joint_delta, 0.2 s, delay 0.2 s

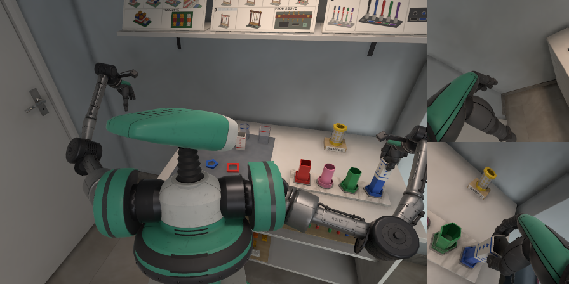R joints 119 123 -75 90 93 -78 -16, 295 -703 169, 0 -2 -100, 95 -32 1, 34, tips 15 22 124, 24 70 125, 6 72 125, -10 43 56, -22 42 51. L joints 106 43 -42 73 58 -98 15, 669 327 287, 0 0 -100, -100 0 0, 96, tips 15 12 123, 21 -106 124, 4 -106 125, -13 -107 122, -28 -104 102. Torso joints 114. Base. Camera -359 -80 784, 81 2 -59, -2 -100 -5

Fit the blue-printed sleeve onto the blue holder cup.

R501503494503501507500485t502520495i499491498m500490497r500500500l500500500 B500500500
